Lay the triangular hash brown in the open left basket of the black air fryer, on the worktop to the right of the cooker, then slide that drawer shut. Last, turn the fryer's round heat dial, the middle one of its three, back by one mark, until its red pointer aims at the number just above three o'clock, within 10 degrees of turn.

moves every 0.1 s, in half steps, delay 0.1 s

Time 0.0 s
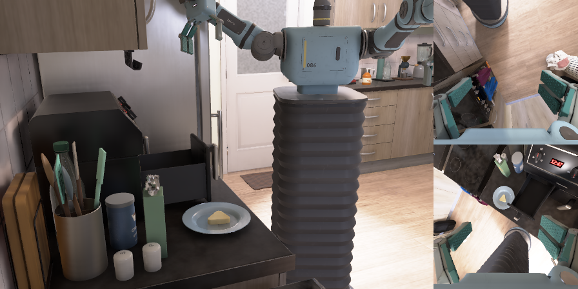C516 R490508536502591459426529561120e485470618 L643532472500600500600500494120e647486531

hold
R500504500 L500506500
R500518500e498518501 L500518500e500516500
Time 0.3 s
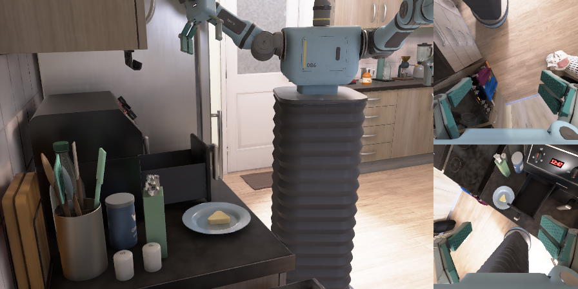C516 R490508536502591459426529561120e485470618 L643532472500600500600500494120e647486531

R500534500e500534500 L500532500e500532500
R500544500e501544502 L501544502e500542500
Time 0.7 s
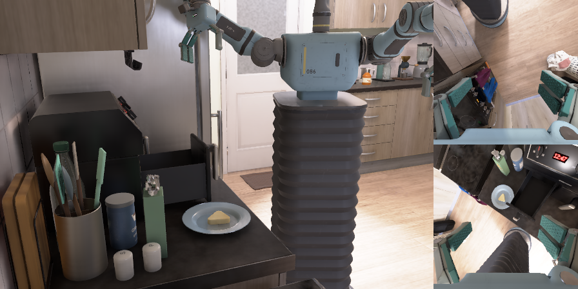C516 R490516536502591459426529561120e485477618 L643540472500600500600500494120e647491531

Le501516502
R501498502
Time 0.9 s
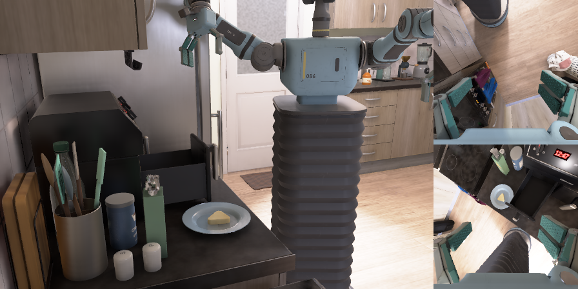C516 R490518536502591459426529561120e485479618 L643542472500600500600500494120e647495531

hold
hold
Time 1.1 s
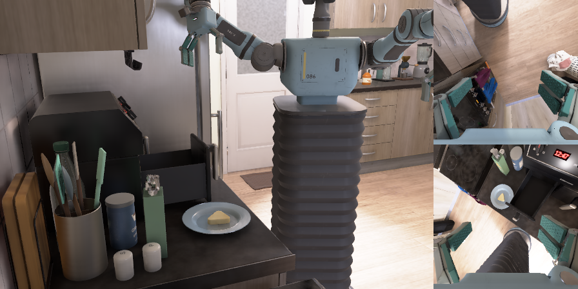C516 R490517536502591459426529561120e486479618 L643542472500600500600500494120e647496531

hold
R499502498
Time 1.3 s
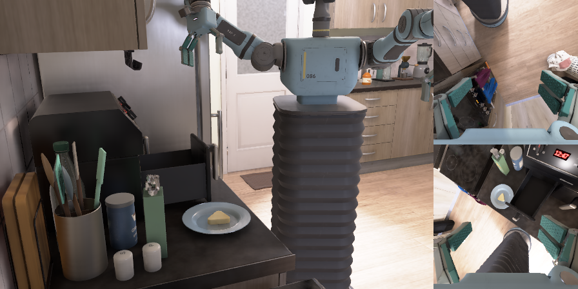C516 R490518536502591459426529561120e485479618 L643542472500600500600500494120e647496531

R495506496500498500500
R487516492497492500500
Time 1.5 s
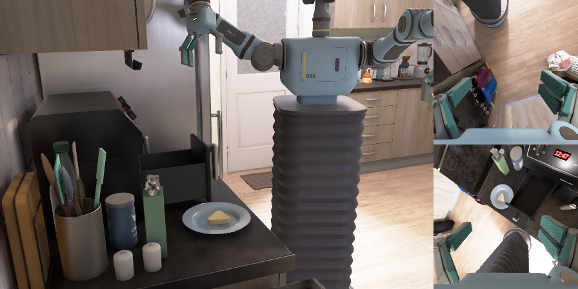C516 R490518536502591459426529561120e485479618 L643542472500600500600500494120e647496531

R478532487494486499500
R470548480493480498500
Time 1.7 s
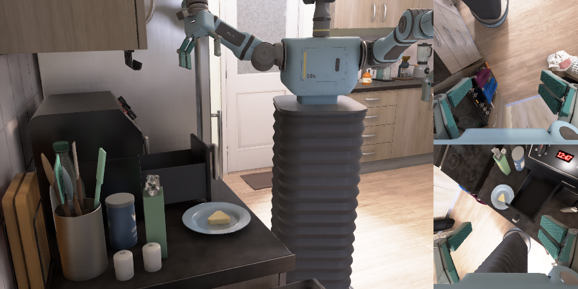C516 R489520535504591458424530557120e483482617 L643542472500600500600500494120e647496531

R467564470492476496500
R471576462490476497500
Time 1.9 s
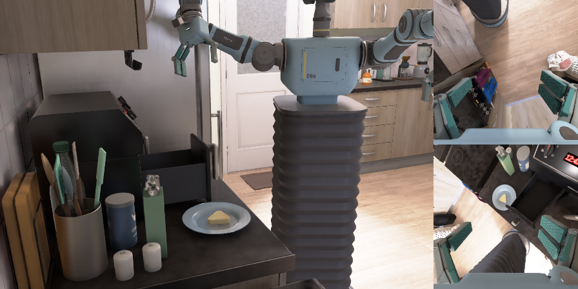C516 R485526532509589456420533550120e478491615 L643542472500600500600500494120e647496531

R482588456492474499500 L500500500
R496592452493474500500e485618451
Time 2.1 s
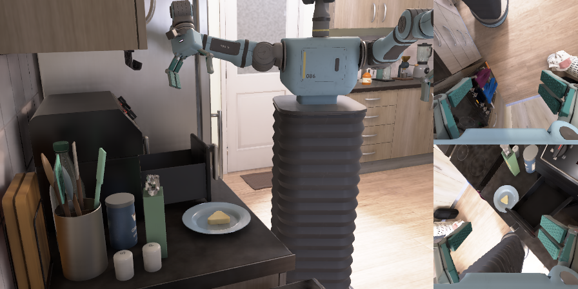C516 R482534528515587453416537540120e474505611 L643542472500600500600500494120e647496531

R509590453493476500500e497614447
R522580456494480499500e508604448
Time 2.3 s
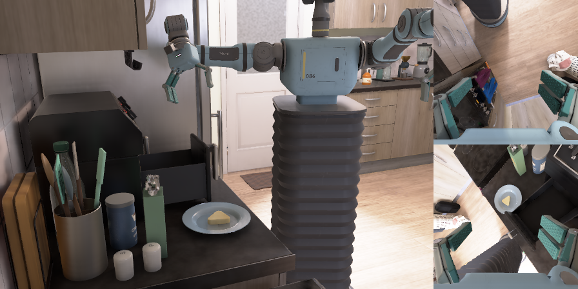C516 R482545523521586453413538530120e472517606 L643542472500600500600500494120e647495531

R523564465497484500500
R522546473497488500500
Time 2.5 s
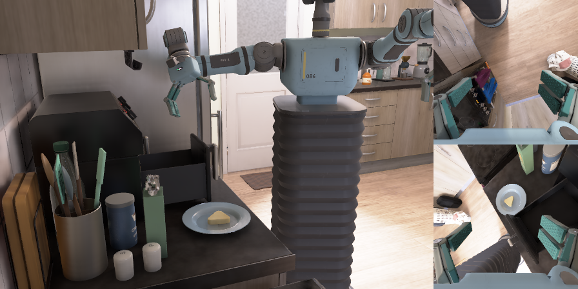C516 R484553518525584453411540523120e473529600 L643542472500600500600500494120e647495531

R513526485497494500500
R505510496498498501500
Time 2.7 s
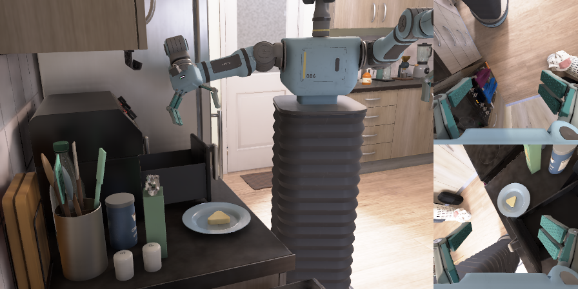C516 R486557515528584453411540519120e474536596 L643542472500600500600500494120e647495531

hold
hold
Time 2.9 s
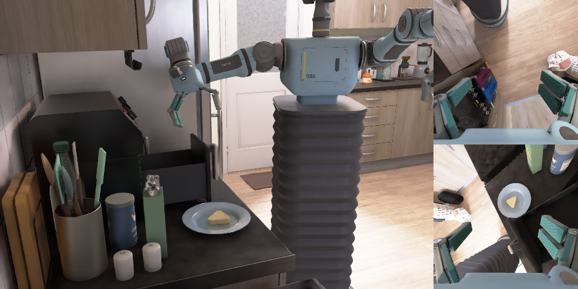C516 R487558515528584453410540519120e475537596 L643542472500600500600500494120e647495531

hold
R501506492500496503500
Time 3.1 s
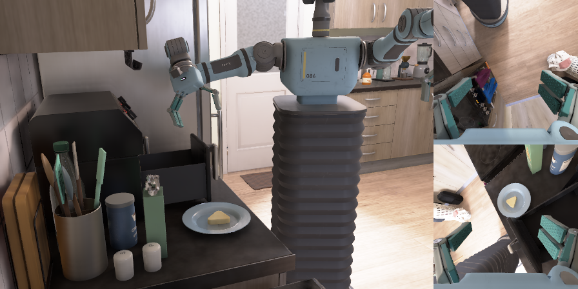C516 R487558515528584453410540519120e474537596 L643542472500600500600500494120e647495531

R502516483498490504500
R503530470498482507500
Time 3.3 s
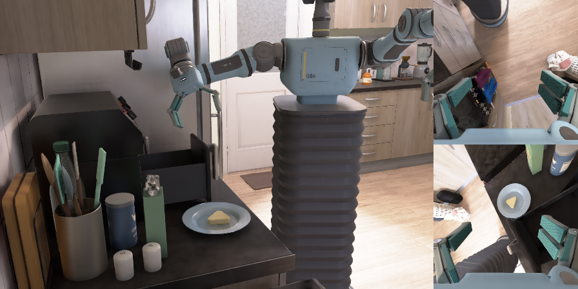C516 R487559514528584453409539516120e475538595 L643542473500600500600500494120e647495531

R504540459498476511493
R507546450498472514500
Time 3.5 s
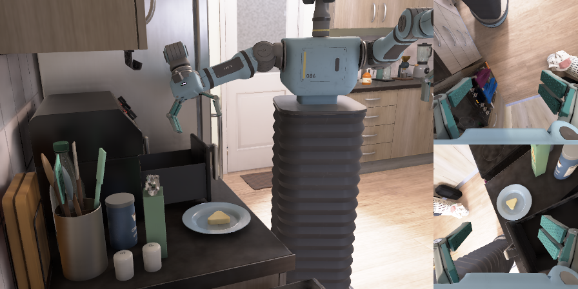C516 R487562511529584455407537509120e477543590 L643542472500600500600500494120e647495531

R509550443498468517478
R510554440499466518500
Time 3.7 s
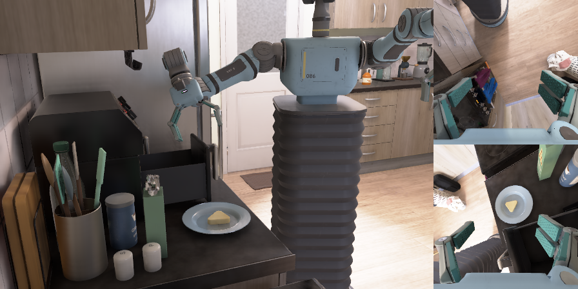C516 R487568505530585458405532498111e482548581 L643542472500600500600500494120e647495531

R508554441499468518476
R509554443500470520500
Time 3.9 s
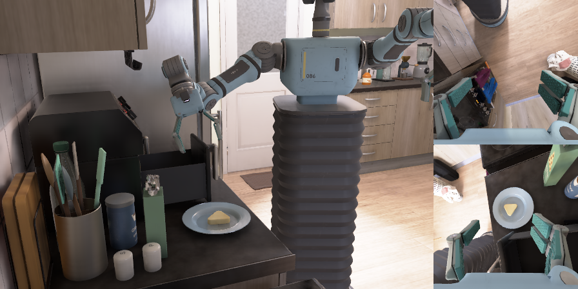C516 R488574498531587462405527485096e489551572 L643542472500600500600500494120e647495531

R512556446499468521488
R514558452497468522500
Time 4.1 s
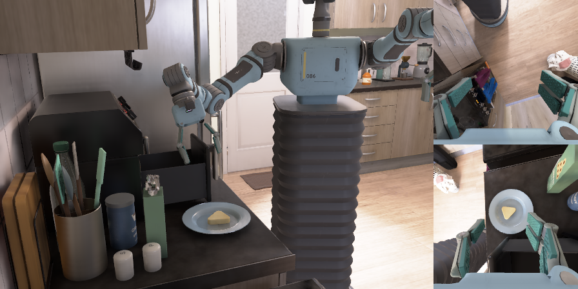C516 R490580492530589466406521473080e494552564 L643542472500600500600500494120e647495531

R517562459497470522500
R521566474496474521500
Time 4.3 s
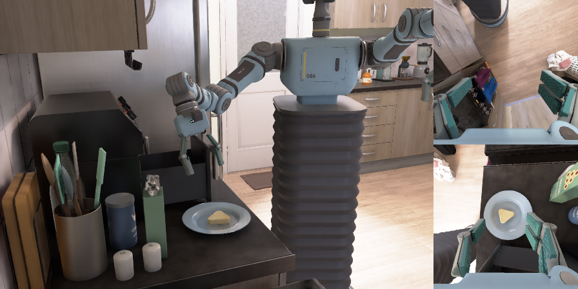C516 R491586487527591468409514461079e500551558 L643542472500600500600500494120e647495531

R522566489495478519500
R517554499494484515500
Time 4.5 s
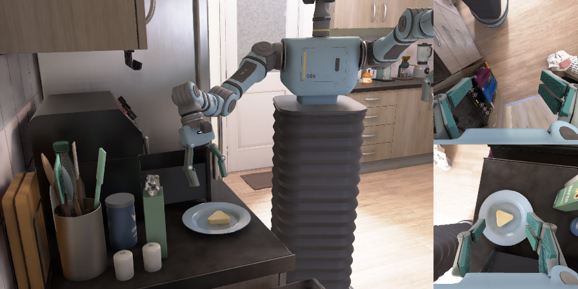C516 R494594485524592470412507452079e504552556 L643542472500600500600500494120e647495531

R514538505494490509500
R509522506496494505500
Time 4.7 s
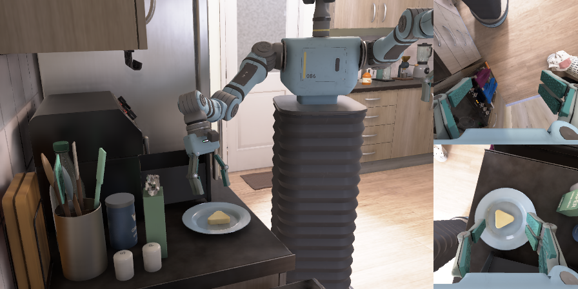C516 R496599485521593469415502447079e506557557 L643542472500600500600500494120e647495531

R505512504
hold
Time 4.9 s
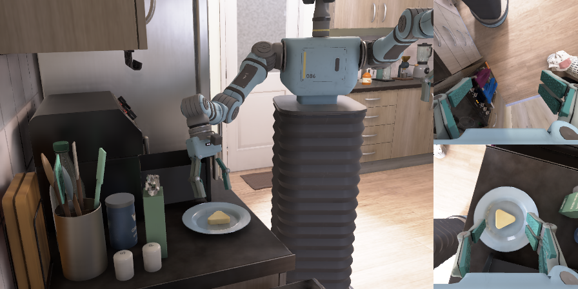C516 R496601485520593469416500446079e506559558 L643542472500600500600500494120e647495531

hold
hold
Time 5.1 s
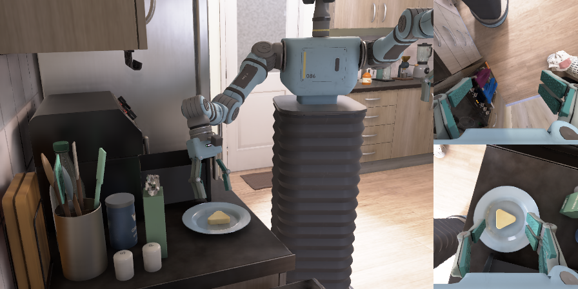C516 R497601485520593469416500446079e507560558 L643542472500600500600500494120e647495531

R502510499500500500497
R502524499
R504542495
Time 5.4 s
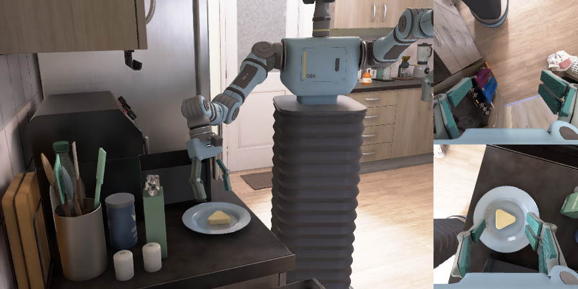C516 R497602485520593469416500446077e507560558 L643542472500600500600500494120e647495531

R504554492498500501494
R502552496
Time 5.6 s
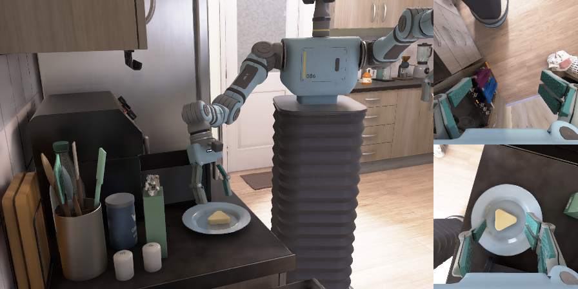C516 R497607485521593469416501446076e508560558 L643542472500600500600500494120e647495531

R502546499498502501495
R500534500
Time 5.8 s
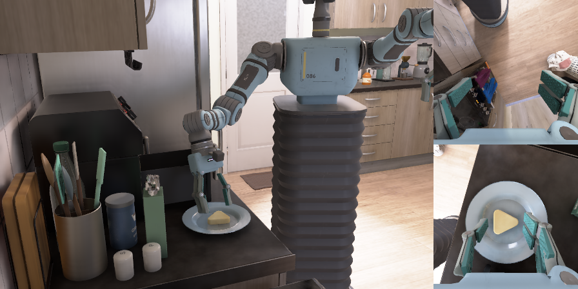C516 R497613484521593469416500446070e509561558 L643542472500600500600500494120e647495531

R500522500
hold
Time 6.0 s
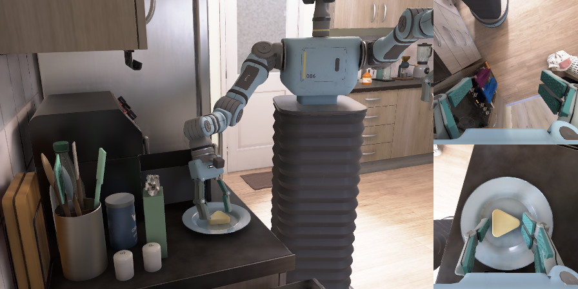C516 R497617484520593468416500446065e510562558 L643542472500600500600500494120e647495531

hold
R498500501
